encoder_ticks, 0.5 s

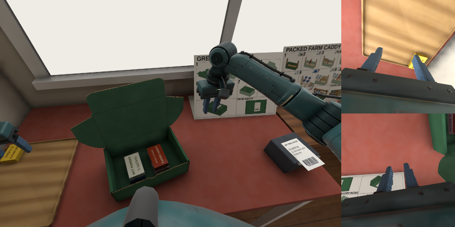R joints 64 35 -58 85 68 -104 35, 525 -217 171, -1 1 -100, -10 99 1, 26. L joints 89 74 -104 92 87 -69 24, 461 453 129, 12 1 -99, -9 100 0, 70. Torso joints 444. Base. Head -8 44. Camera 110 -11 576, 71 -10 -70, -14 -99 0
2780,2450,1393,3010,2818,867,2443,26,3064,2889,861,3091,3034,1265,2322,70,444,0,0,2048,1959,2552

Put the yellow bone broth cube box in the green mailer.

2787,2449,1395,3011,2822,858,2444,26,3019,2747,810,2698,3202,1359,2011,70,438,0,0,2048,1959,2552
